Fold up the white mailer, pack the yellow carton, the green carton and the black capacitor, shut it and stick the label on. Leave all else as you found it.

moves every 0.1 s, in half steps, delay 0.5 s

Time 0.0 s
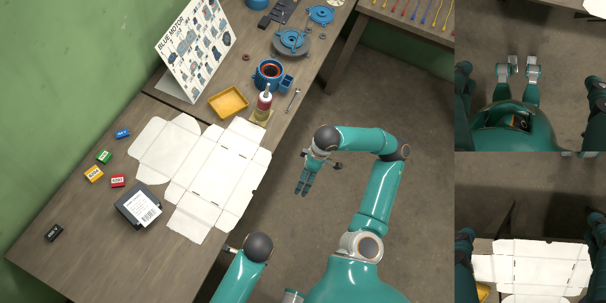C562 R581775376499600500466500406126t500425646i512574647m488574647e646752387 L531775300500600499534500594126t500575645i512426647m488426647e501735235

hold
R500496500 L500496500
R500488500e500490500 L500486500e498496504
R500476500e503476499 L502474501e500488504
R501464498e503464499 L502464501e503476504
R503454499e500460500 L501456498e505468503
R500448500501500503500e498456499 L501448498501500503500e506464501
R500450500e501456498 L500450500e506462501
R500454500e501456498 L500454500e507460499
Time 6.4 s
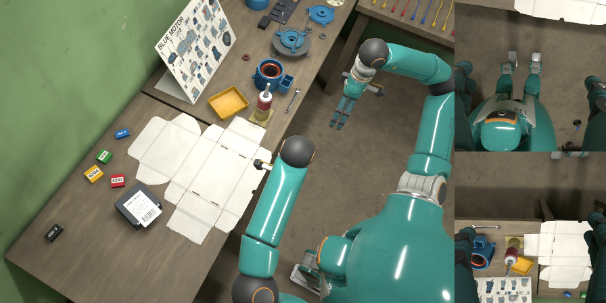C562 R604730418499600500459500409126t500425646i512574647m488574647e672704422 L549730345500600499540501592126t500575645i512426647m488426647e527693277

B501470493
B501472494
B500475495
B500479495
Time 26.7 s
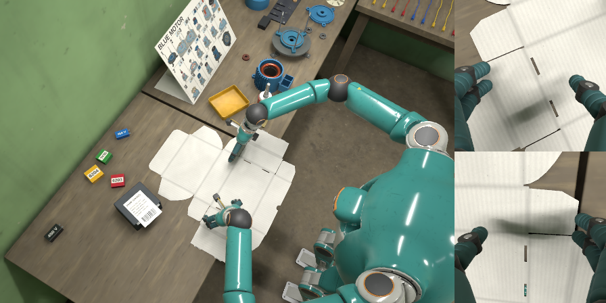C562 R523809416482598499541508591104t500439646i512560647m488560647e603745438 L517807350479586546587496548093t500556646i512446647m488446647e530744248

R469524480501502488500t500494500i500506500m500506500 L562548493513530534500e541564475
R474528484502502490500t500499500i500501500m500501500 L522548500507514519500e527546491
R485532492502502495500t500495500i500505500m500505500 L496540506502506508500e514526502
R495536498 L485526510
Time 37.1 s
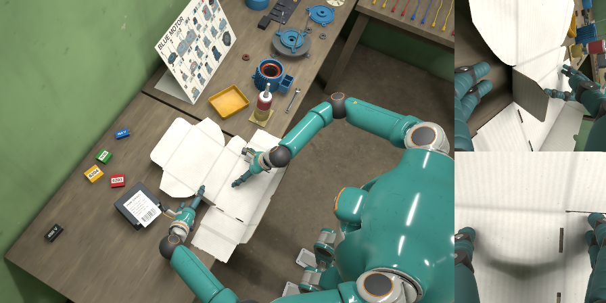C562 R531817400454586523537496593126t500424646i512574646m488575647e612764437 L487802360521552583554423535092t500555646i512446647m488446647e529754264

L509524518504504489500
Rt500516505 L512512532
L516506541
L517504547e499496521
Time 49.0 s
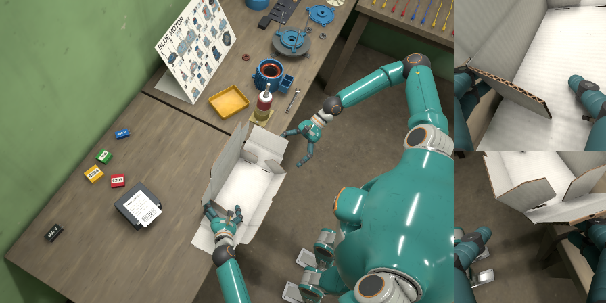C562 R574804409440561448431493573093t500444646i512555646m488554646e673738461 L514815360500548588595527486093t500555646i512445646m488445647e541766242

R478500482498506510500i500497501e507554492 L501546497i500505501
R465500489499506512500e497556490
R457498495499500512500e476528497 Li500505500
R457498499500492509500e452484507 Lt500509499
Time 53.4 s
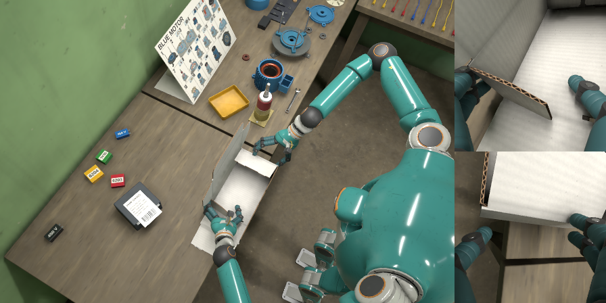C562 R553807406442578476419449530092t500445646i512554647m488554646e640729460 L514815360500547588595527486094t500555646i512445647m488444647e541766243

L484504472t500515496e502488481
R496518497i500492501 L477502446t500500499i500501500m500501500e514490466
L497496432492502502500t500484503i500506501m500505501e516472452
L524480436485504497500t500473504i500512502m500511502
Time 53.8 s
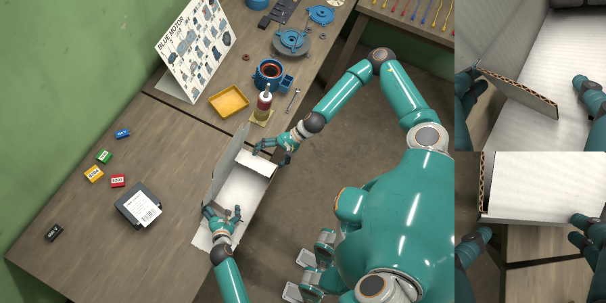C562 R553807406440577479421448533092t500445646i512554647m488554646e641731460 L512815360500549587595527485105t500562646i512441647m488439647e540765244

L540448464478506493500t500467502i500520501m500519501
L542418499478508491500t500500499i500502499m500501499
L540412540475508490500t500508499i500496499m500497499
L542428573475508490500t500511499i500494499m500496499
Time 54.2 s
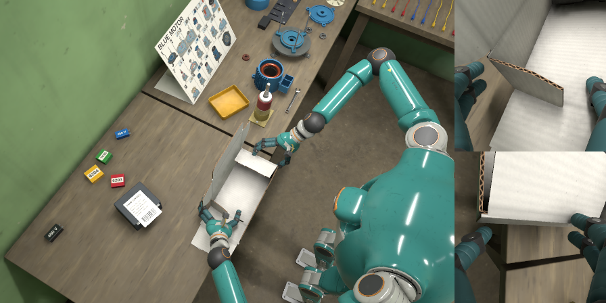C562 R553807406440577478422447533092t500445646i512554647m488554646e641731460 L509813353499550586595528484117t500573644i512440646m488439647e541760237

Ri500494502 L546454600475508490500t500500499
L551480613475508490500t500493499i500503499m500503499
L552496620475508490500t500495500i500501500m500500499e462494645
L552510615476506492500t500488500i500507500m500506500e476496647
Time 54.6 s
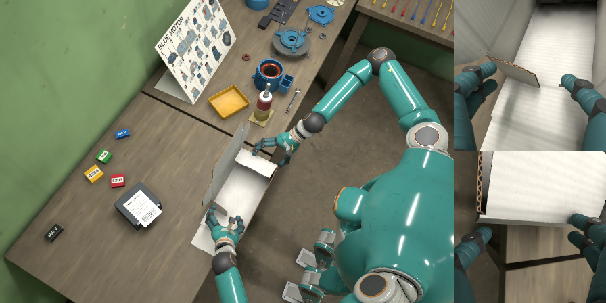C562 R553807406440577479421448533092t500445646i512554646m488554646e641731460 L518800348506562578595521476082t500550647i512452647m488450648e536742236

L544536595478506493500t500498500i500501500m500502500e493510627
L532562567483504493500t500494500i500507500m500507500e504526597
L515570535491502496500t500487499i500512500m500513500
R497516499497498490500 L505570513t500503500i500498500m500499500
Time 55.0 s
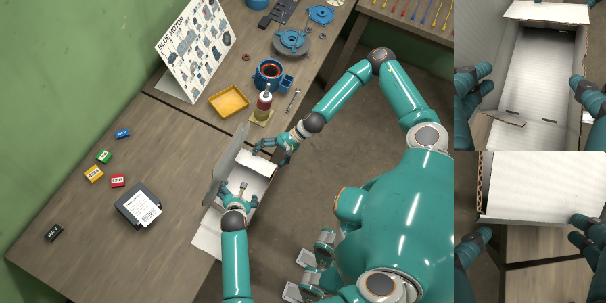C562 R553808406440577478421448533092t500445646i512554646m488554646e641731460 L529790369515575564594510467086t500553646i512450646m488449647e526739262

R496506500487496488500i500491502 L505562513t500505500m500498500
R494498505479494486500 L507558514t500510500i500492500
R493496508478494488500i500492501e478452493 L506542512t500508500
R492498506478494493500e481462494 L505528511t500506499
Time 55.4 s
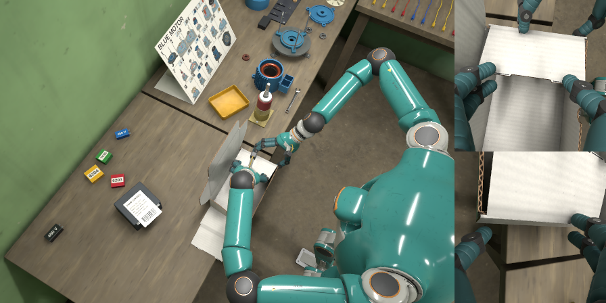C562 R553808406440577478421448533093t500445646i512556647m488554646e640731460 L538799387521583551593500463077t500547646i512454646m488452646e526743283

R492498506479494495500i500497500e492484497 L506520512
R494496505480494497500i500501500 L509520513
R496498504478492500500i500502500 L507514514t500501500
R499502503472488507500i500505499 L508512516t500499500
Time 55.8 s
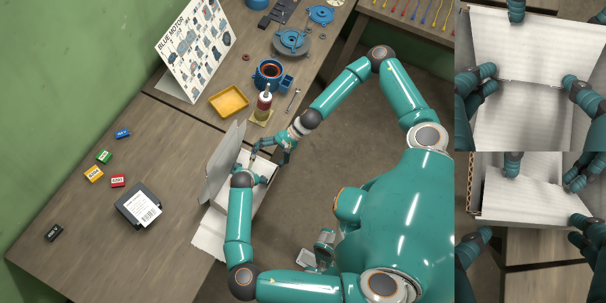C562 R552807406445577469418455535090t500445646i512551648m488554646e638724460 L539811390521583552593499463081t500550646i512452647m488452647e528749286

R502504504471486513500i500505499 L511508517t500498501
R501504502472488512500i500505499 L513504520t500497501
R499504498480492510500 L512502523t500497501
R498504496489494505500 L512498523t500497500
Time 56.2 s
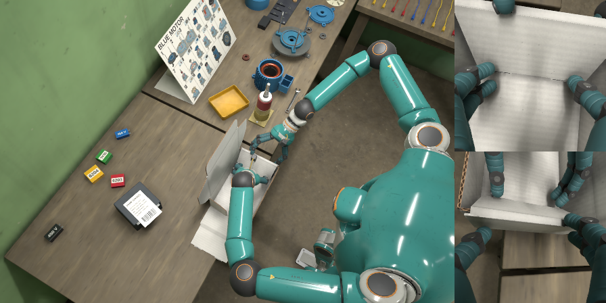C562 R550805407448573455415462537089t500445646i512548648m488554646e640726460 L540814392521583552593499463086t500554645i512451647m488451646e529751289

R497502490 L513494525t500497500
R497508486 L514492524t500497500
R498516483 L513492520t500497500
R498526483m500500501 L509496518
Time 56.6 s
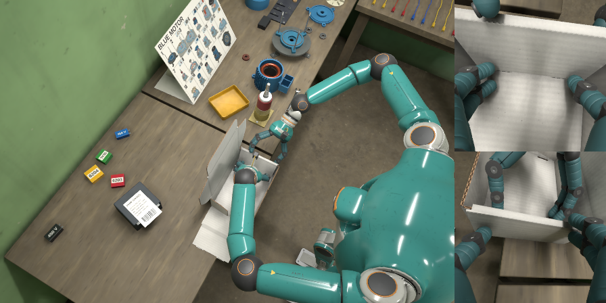C562 R550805408448558438415463537091t500445645i512553647m488554646e648743460 L542816396521583551593500462084t500552645i512451647m488451646e530752293

R496530484 L506502512i500502500
R496532484 L507506510t500498501
R498534483m500497502 L507512510i500503501
R496534484m500495502 L505514511e503502510
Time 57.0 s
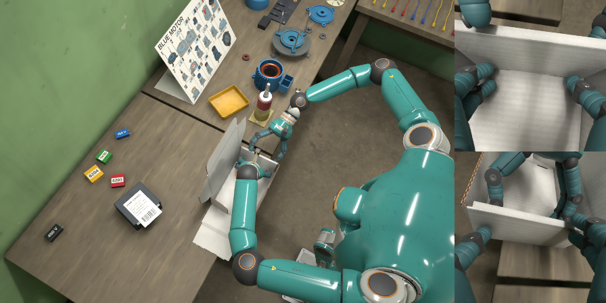C562 R550806409448556436415463536093t500445645i512554647m488555646e648745460 L543815398521584551593500463083t500550645i512450646m488451646e530752295

Ri500496501 Li500504501e500500509
Rt500502501i500497501m500494503 L505506513t500501500
Rt500507501i500494501m500491502
Rt500513501i500489501m500487502 Li500504501
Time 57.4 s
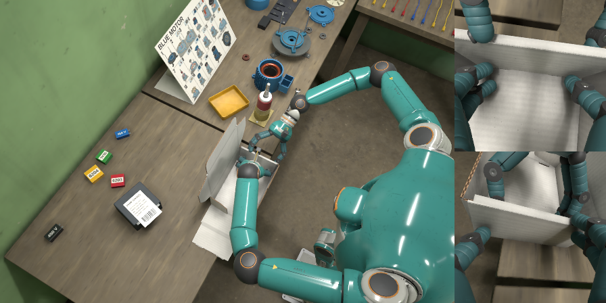C562 R551808409446555436416460536097t500443645i512556646m488558645e649747459 L544815399521583551593500463081t500549645i512449646m488451646e531752296

R494526488t500520500i500483501m500481502 L506500512t500502500
R494522488t500525499i500479501m500477502 L506494512
R494518488t500523499m500478502 L505490511
Rt500516500i500483501m500481502 L505486511t500503500i500504500
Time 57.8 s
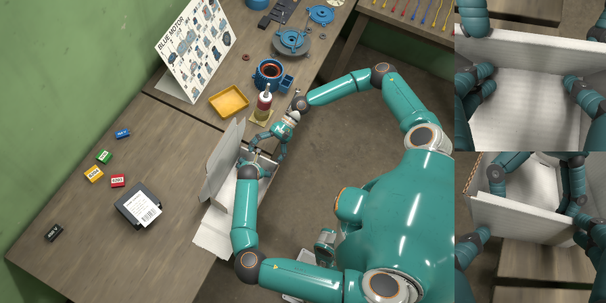C562 R551809408446554436417458535099t500444645i512559646m488560645e650748459 L544817399521583551593500463080t500548646i512450646m488451646e530752296

R500526487t500505501i500487501m500485502 L505488511
R502534486t500498501i500491501m500489502 L505494511
R502540486t500495501i500493501m500492502 L504502512
R502544486t500493501i500494501m500493502 L505506511t500503500
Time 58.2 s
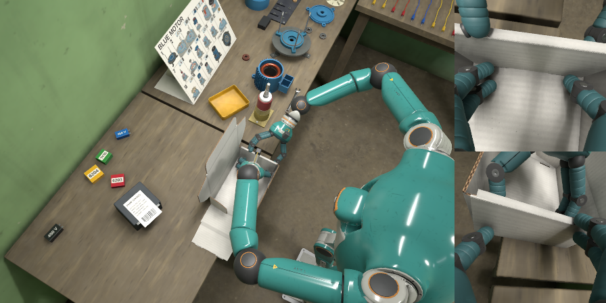C562 R550808409446554436417457535086t500454645i512556646m488558645e649748460 L544817399521584551593500463080t500548645i512451647m488451646e530752296

R502546486t500491500i500495500m500494501 L505508511
Rt500490500i500495500m500494501 Lt500503501i500501500
Rt500490500i500495501m500494502
Rt500491500i500494501
